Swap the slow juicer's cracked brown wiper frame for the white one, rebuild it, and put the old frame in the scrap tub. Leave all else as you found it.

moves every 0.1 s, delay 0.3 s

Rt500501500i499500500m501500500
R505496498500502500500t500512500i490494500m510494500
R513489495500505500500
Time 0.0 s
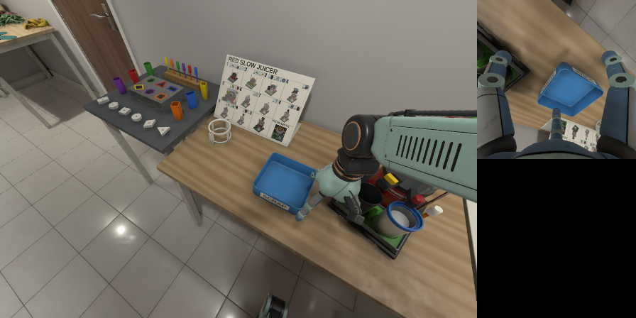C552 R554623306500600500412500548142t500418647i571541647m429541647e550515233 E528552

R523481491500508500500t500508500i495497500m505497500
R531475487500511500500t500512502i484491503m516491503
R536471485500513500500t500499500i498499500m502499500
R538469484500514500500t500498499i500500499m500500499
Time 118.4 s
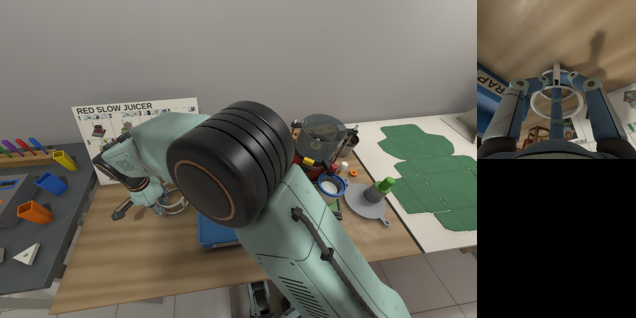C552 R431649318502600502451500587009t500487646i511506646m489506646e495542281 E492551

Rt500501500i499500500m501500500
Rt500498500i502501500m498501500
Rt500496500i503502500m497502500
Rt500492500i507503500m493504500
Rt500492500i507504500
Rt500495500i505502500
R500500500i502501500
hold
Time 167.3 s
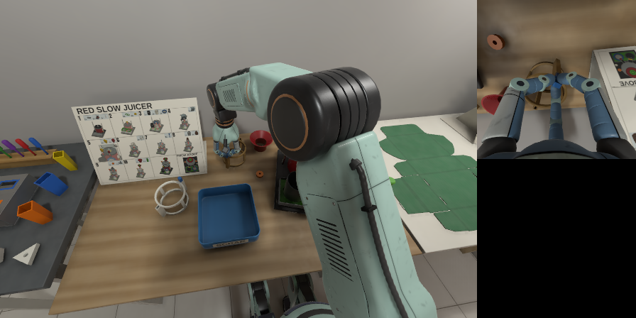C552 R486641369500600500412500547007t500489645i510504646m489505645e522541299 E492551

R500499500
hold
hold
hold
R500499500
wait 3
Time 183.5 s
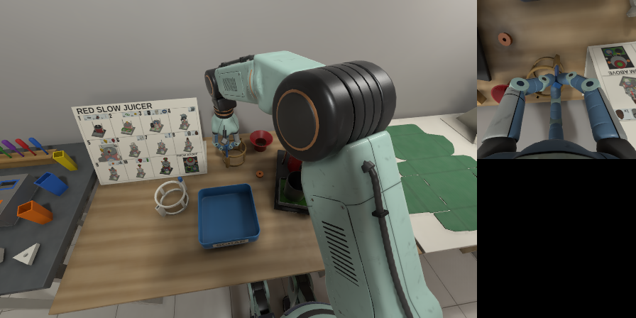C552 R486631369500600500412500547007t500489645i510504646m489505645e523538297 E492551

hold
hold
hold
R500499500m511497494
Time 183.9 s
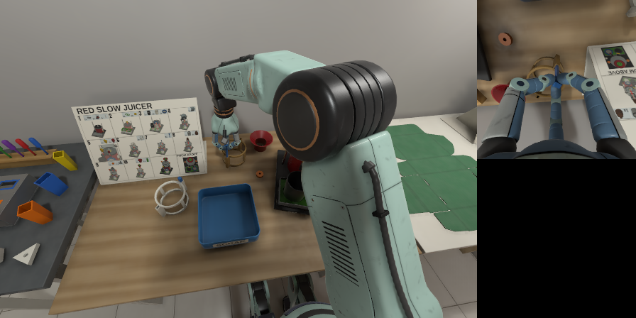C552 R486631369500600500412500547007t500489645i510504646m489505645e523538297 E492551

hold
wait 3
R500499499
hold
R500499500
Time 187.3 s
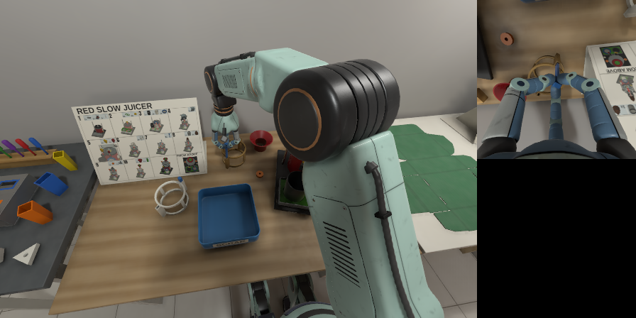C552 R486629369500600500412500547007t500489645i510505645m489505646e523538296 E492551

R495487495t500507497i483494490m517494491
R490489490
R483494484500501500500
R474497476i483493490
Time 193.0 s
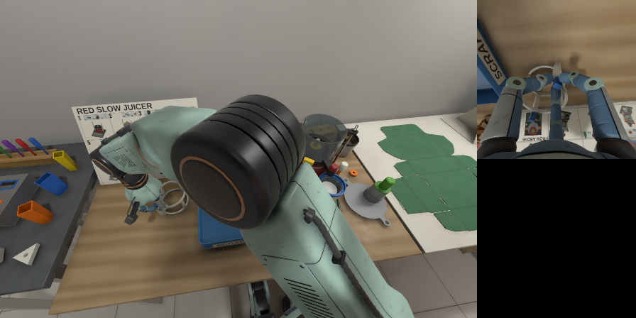C552 R431645316500600500413500549014t500486645i513506645m486506645e497540280 E492551

R504481502t500497501i502502501
R507485504t500499500i500501500m500501500
R513493506499500499500m500501500
R519499509499500498500
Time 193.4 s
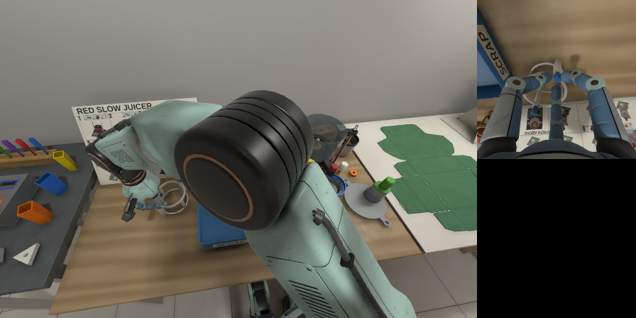C552 R431640317500600500413500549019t500483646i516508646m485508646e499538279 E492551

R526503513499500497500
R528504514499500497500
R523503512
R516502508499500499500
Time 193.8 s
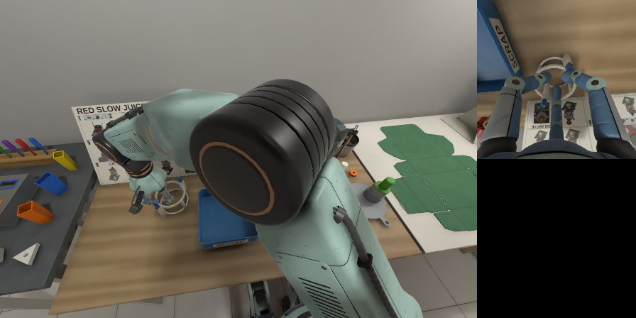C552 R438637320502600499413502549020t500482646i515509646m484509646e502535279 E492551

hold
R502501501
hold
hold
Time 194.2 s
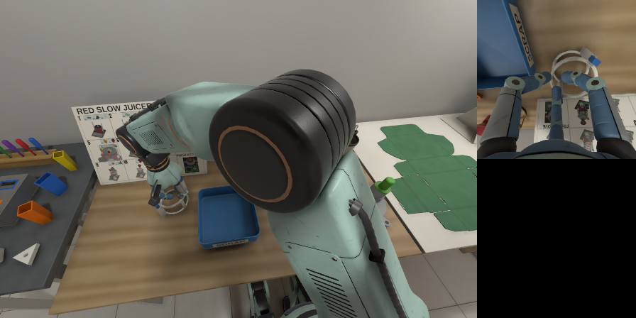C552 R447638324504600497413505549020t500482646i515509646m484509646e506534281 E492551

R499511499
R499522499
R500525500
R500520501
R500512500
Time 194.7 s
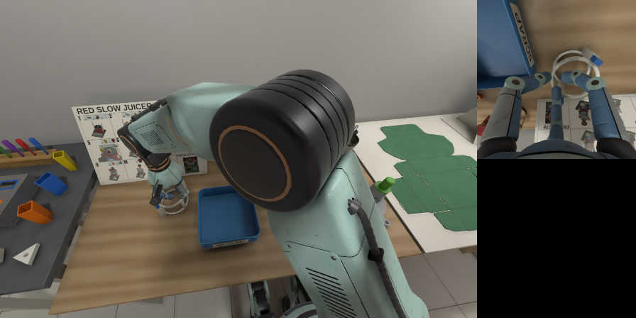C552 R447640324504600497413505549020t500482646i515509646m484509646e506535282 E492551

hold
hold
Rt500504500i496498500m503498500
hold
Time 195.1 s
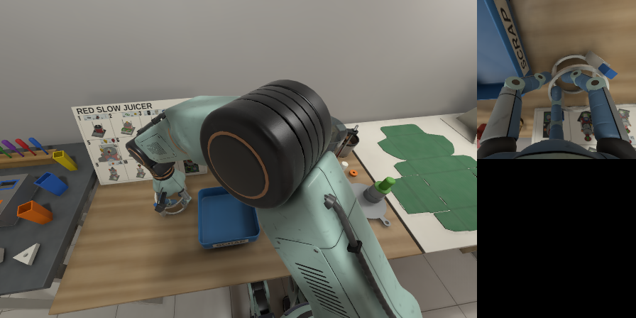C552 R447649324504600497413505549020t500482646i515509646m484509646e504538284 E492551

Rt500504500i496498500m504498500
Rt500499500i496497500m504498500
Ri496497500m504498500
R500501500i496497500m504497500
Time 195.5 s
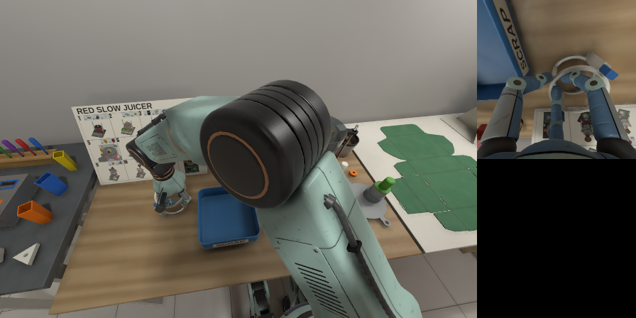C552 R447649324504600497413505549015t500484646i513508647m486508646e504538284 E492551

Ri495497500m504497500
Ri495497500m504497500
Ri495497500m504497500
Ri498498499
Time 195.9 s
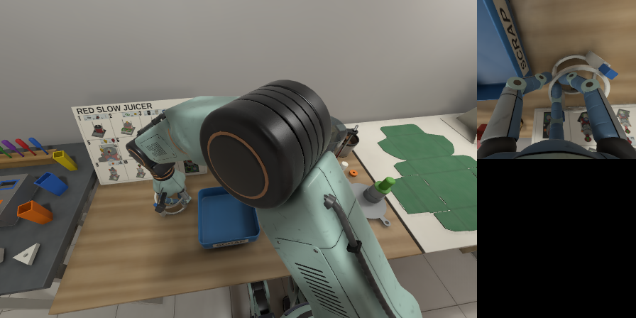C552 R447649324504600497413505549011t500483647i509506647m490506647e504538284 E492551

Rt500506498i493495495m507496496
Rt500511495i487492490m512493491
Rt500514494i483490488m516491488
Rt500513494
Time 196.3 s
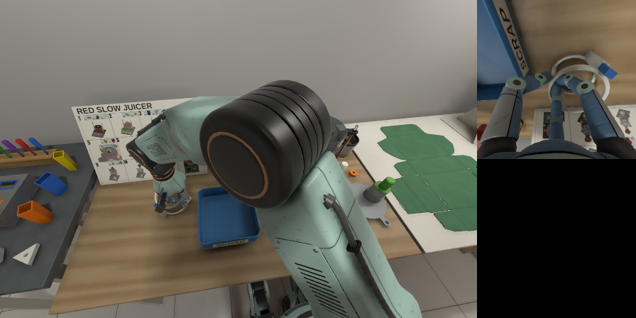C552 R447649324504600497413505549006t500483647i506504648m493504648e504538284 E492551

Rt500513494
hold
hold
R501488500
R502475501
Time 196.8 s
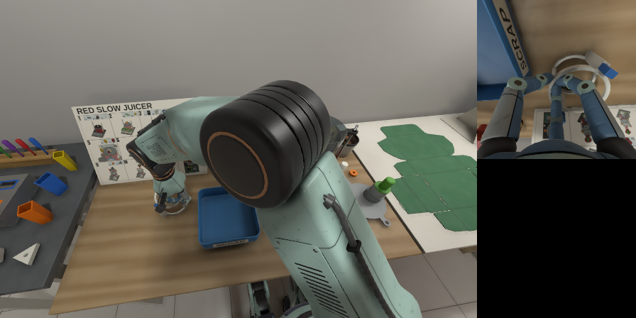C552 R447649324504600497413505549002t500485646i505503646m494503646e503538284 E492551

R505464502500499500500
R509460503
R516460505500499500500
R523466507500498500500
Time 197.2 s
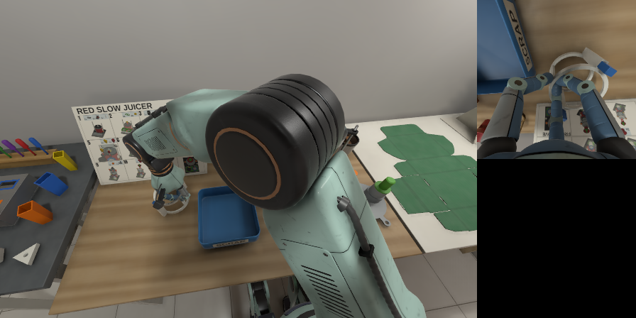C552 R448642324504600497413505549002t500485646i505503646m494504646e505536282 E492551

R531471510500498499500
R537475512500498499500
R542476513500497500500
R543475514500496500500
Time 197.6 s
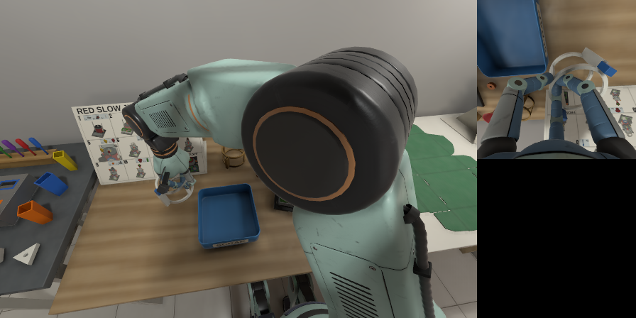C552 R456626327504600498412505547002t500485646i505503646m494504646e514529278 E492551

R545474514500497499500
R544475514500497499500
R544474514500497499500
R544474514500496499500
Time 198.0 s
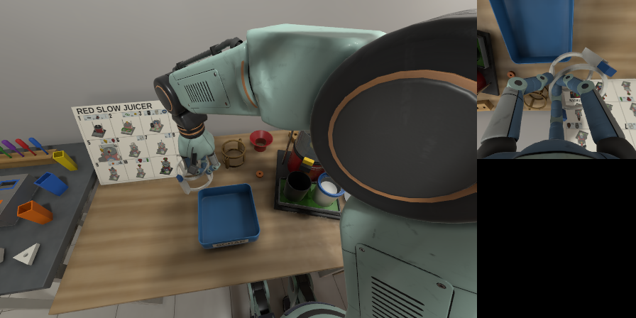C552 R474615333504600498410505543002t500485646i505503646m494504646e525522275 E492551

R544474514500496499500
R544474514500497500500
R544474514500497500500
R544475514500497499500
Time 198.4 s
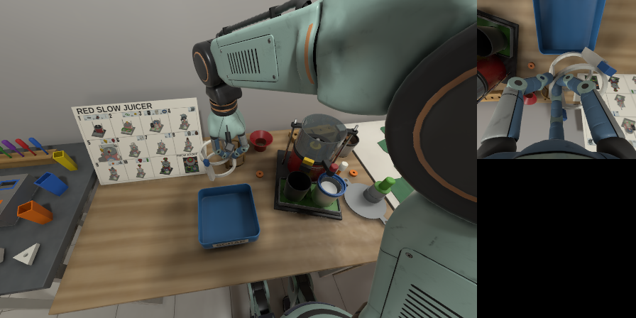C552 R493604338505600498408505538002t500485646i505503646m494504646e535518270 E492551

R543475514500497499500
R544475514500497499500
R545476514501497499500
R545479514501497499500
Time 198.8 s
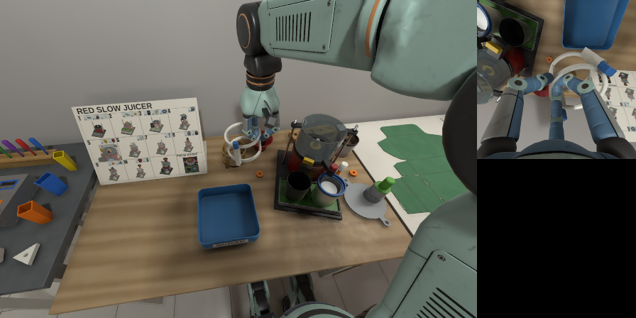C552 R513593344504600498406505534002t500485646i505503646m494504646e541516266 E492551

R546482515500496499500
R548485516500496499500
R549489516500497499500
R549492516500497500500
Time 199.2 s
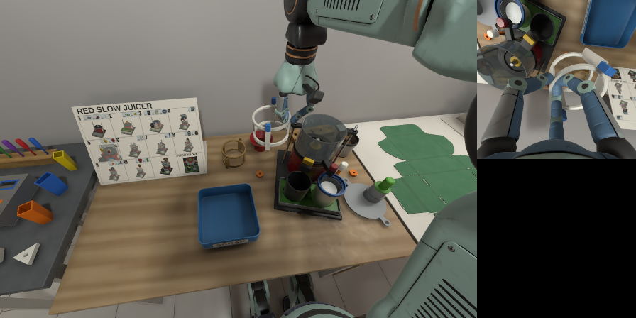C552 R532582351505600499404505529002t500485646i505503646m494504646e544515266 E492551

R550495516500496500500
R549497516500496499500
R545499514500497499500
R538501512501497499500
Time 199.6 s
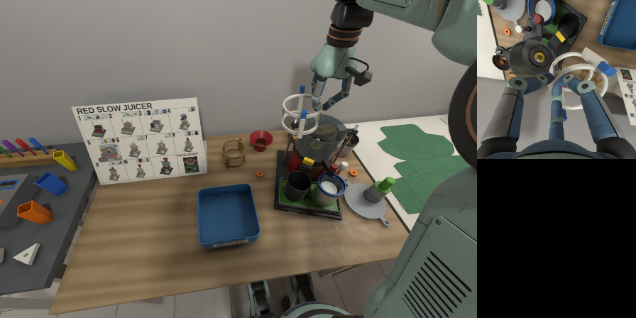C552 R554578358504600499403504524002t500485646i505503646m494504646e547517271 E492551

R529505509
R519510506500499499500
R510514504
R504516502
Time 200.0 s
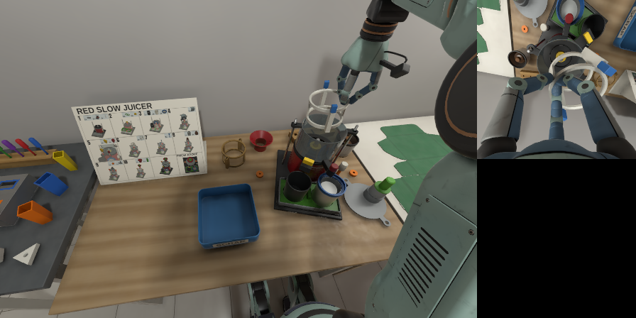C552 R573578363505600499402505519002t500485646i505503646m494504646e552520278 E492551

R501511500
hold
hold
hold
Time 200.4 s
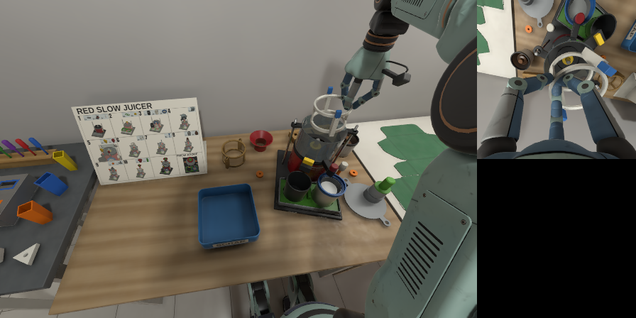C552 R577584365505600499402505518002t500485646i505503646m494504646e554522281 E492551

R499511500500502500500
R499523500501504500500
R500532501501503500500
R499534500
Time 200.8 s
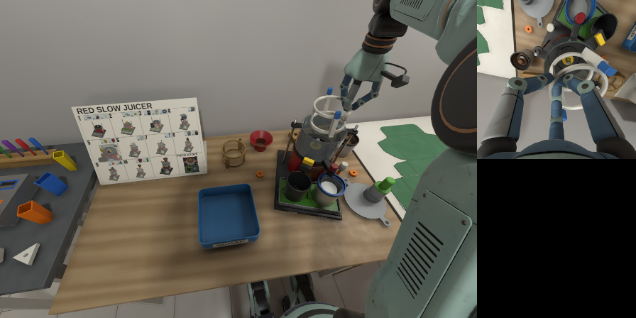C552 R577585365505600499402506519002t500485646i505503646m494504646e554522280 E492551

R498531500
R498526501
R498522501500500499500
R498519500499501497500
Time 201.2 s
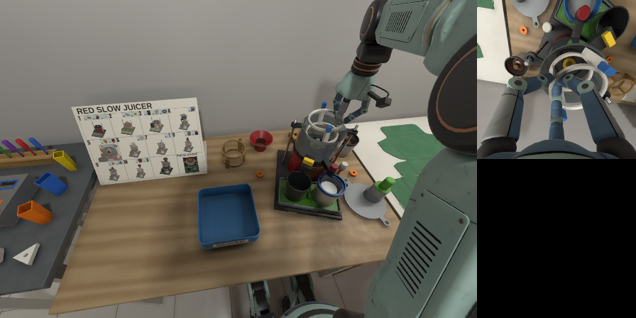C552 R576599365505600499403505522002t500485646i505503646m494504646e554522281 E492551

R498516500498501492500
R499514500498500487500
R499512500497500483500
R500509500497500482500
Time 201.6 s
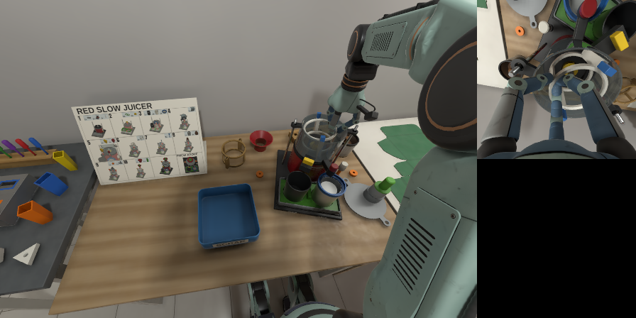C552 R576608365509600498403509523002t500485646i505503646m494504646e553523283 E492551

R500508500497500482500
R501507500497500483500
R501506500498500487500
R500504500498500491500
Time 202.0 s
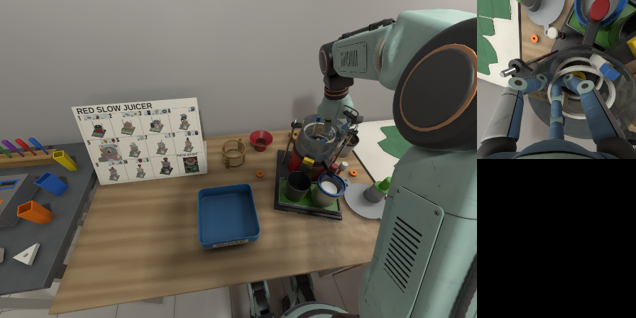C552 R576612365533594494408533522002t500485646i505503646m494503646e550525286 E492551

R500503500
hold
hold
hold
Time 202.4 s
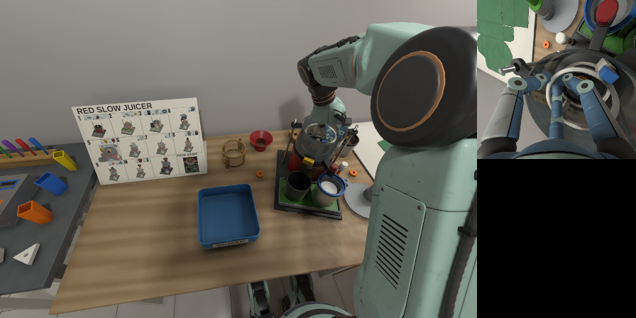C552 R577614365549587491415549520003t500483647i505501646m495504645e547527289 E492551

R500501500t500508497i491496495m507495496
Rt500499500i499500500m501500500
R500501500t500498500i502501500m498501500
Rt500496500i504502500m497502500
Rt500495499i509506500m493504500
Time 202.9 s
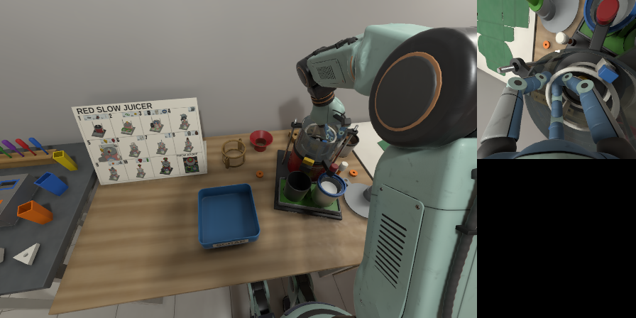C552 R577615365549587491415549520004t500482648i506501646m495504645e547528290 E492551

Ri508506500m492504501
Rt500500499
Ri503503500
R500497500t500502499m498501500
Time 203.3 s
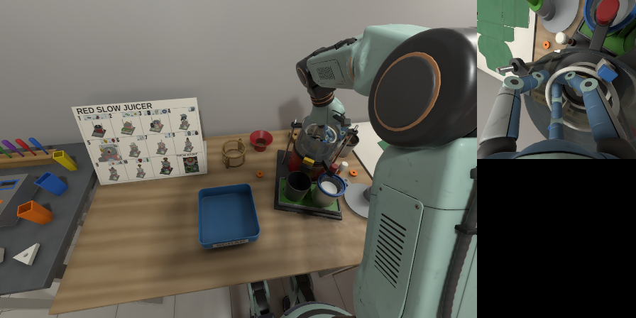C552 R577615365549587491416550520015t500478647i511505646m490507646e547528290 E492551

R497491501t500503500
R494483501t500503500i501501500m499500500
R493475501
R494470501
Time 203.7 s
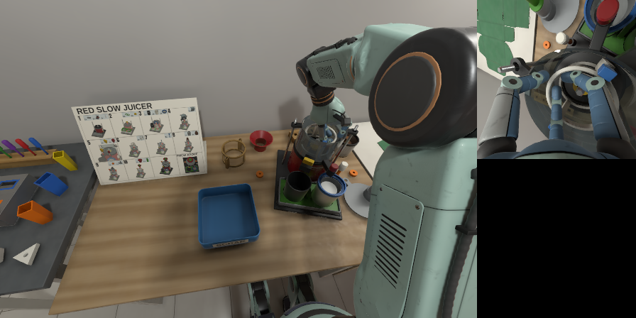C552 R577614365549587491416550520022t500479646i515508646m485509647e546528290 E492551

R497470501
R502472502501501500500
R509479506503504502500
R516488510504507505500t500491500i508505500m491505500
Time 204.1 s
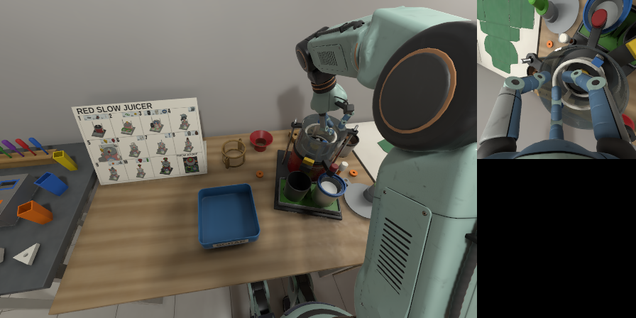C552 R574603365549587491416550520021t500481647i516509646m485509647e546526287 E492551

R525496516506511508500t500479500i519511500m481511500
R532502521508515510500t500468500i528516500m472516500
R539504525509518512500t500471500i526515500m474515500
R541505527510520513500
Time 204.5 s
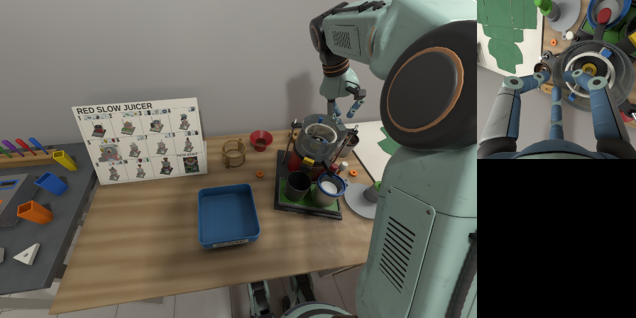C552 R579595369543590492415544529029t500477647i519511646m481511647e548526287 E492551

R536505523508517511500
R530507518506514509500
R523513515505511508500
R519522513504510507500
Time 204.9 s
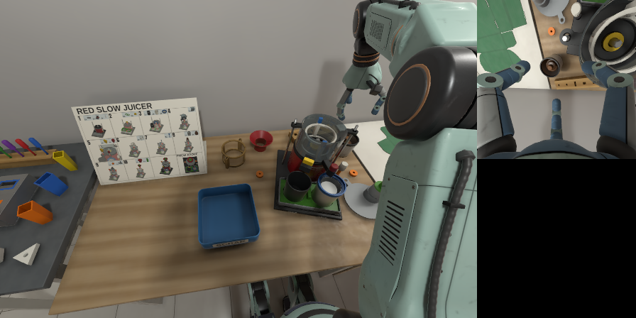C552 R595597379525597494421523557092t500445647i547527647m454527647e557534297 E492551

R519532513503510506500
R519540513502509506500
R518546512502509506500
R517548511502508506500
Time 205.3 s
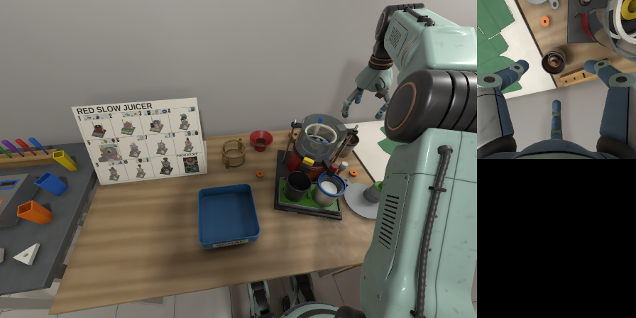C552 R604604386512599497430511571095t500444647i548528646m452528647e567544305 E492551

R514548509502507505500
R512543507502506503500
R507533505501504502500
R503520502
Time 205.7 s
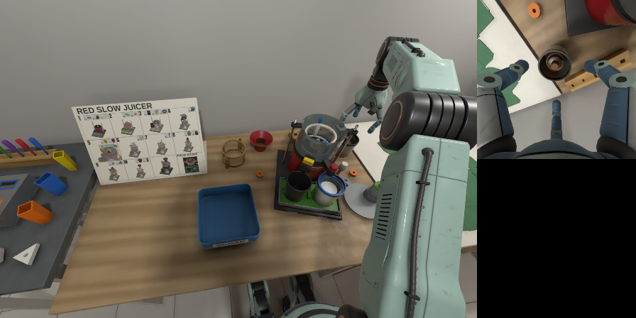C552 R612624391503600499439503579096t500444647i548528646m452528647e575556311 E492551

R501510501
hold
hold
R499506500
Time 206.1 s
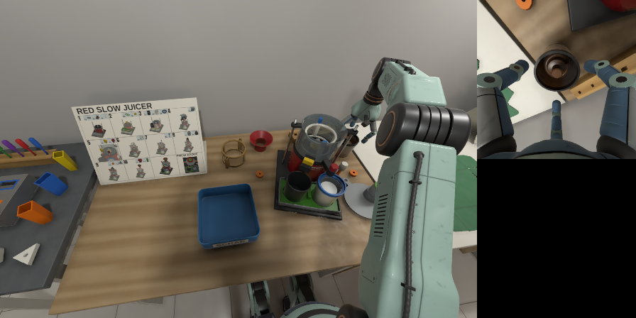C552 R614637392500600500443500582096t500444647i548528646m452528647e579564314 E492551

R499512500
R500514500
R500512500
R500507500
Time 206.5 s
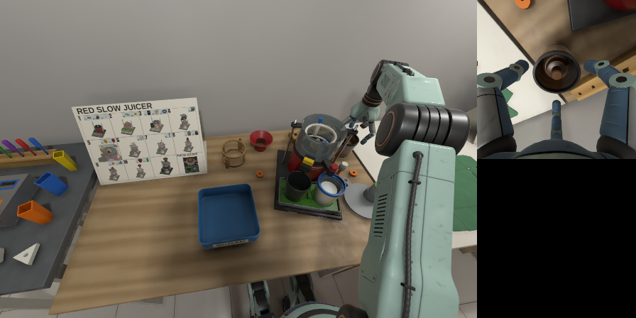C552 R614639392500600500443500582096t500444647i548528646m452528647e579564314 E492551

R500503500
hold
hold
Rt500507500i495497500m505497500
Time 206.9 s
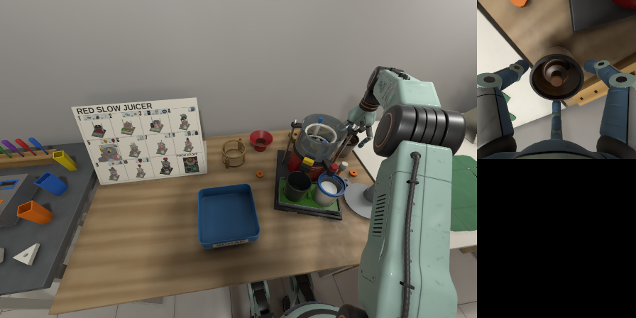C552 R614643392500600500443500582096t500444647i548528646m452528647e579565315 E492551

Rt500513500i489494500m510494500
Rm510494500
Rt500502500i494497500m505497500
Rt500508498i486492498m513492498
Rt500515497i478487496m521488496
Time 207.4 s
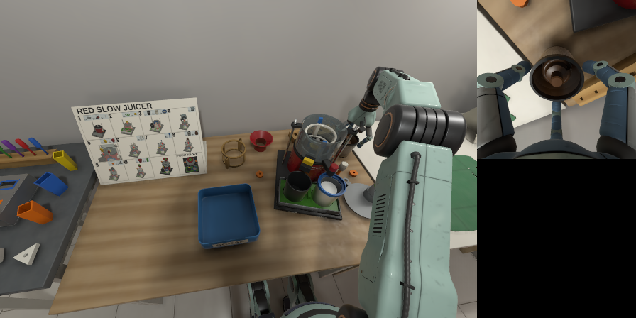C552 R614643392500600500443500582087t500449647i545526647m456526647e579565315 E492551

Rt500516497i477487495m522488495
hold
Ri478488496
hold
Rm521489496
R500497500
R499487500
R498474499
R495459497500501500500
R492450494500502500500
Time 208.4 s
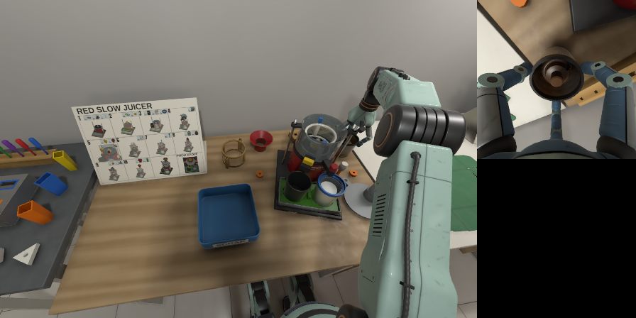C552 R614643392500600500443501582083t500451646i544525646m457524647e579565314 E492551

R488446493500502500500
R485445492500502500500
R483447490500502500500
R481449489500503500500
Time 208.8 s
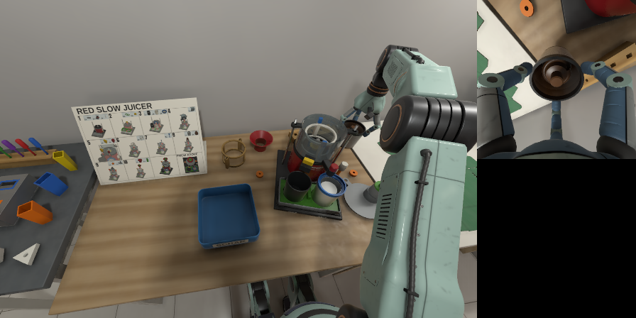C552 R612624391501600500445500583083t500451646i544525646m457524647e577558312 E492551

R480449488500504501500
R480449488500504501500
R480450488499503500500
R480452488499503500500
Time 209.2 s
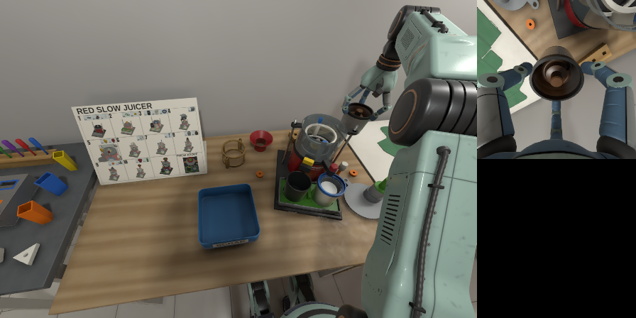C552 R604602387501600500448500585083t500451646i544525646m457524647e572548306 E492551

R482462490
R485475491500502500500
R484487491500503500500
R480494488500504500500
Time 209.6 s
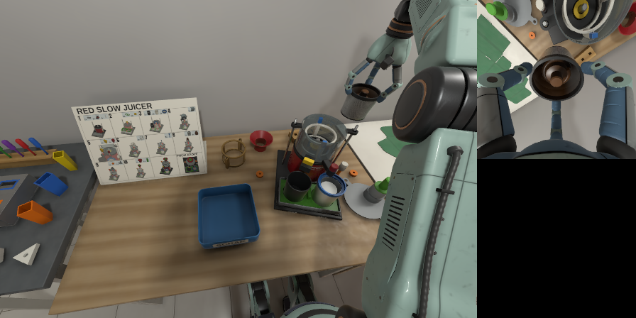C552 R595580382501600500452500588083t500451646i544525646m457524647e568542303 E492551

R470498483500505501500
R463499479500506501500
R467500480500505500500
R475501485500504500500
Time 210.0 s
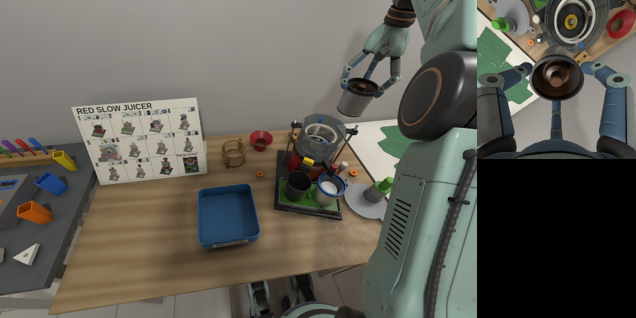C552 R587576377501600500457500590083t500451646i544525646m457524647e564536297 E492551

R479505488500504500500
R479509489499503500500
R484512491500502501500
R491513495500501501500
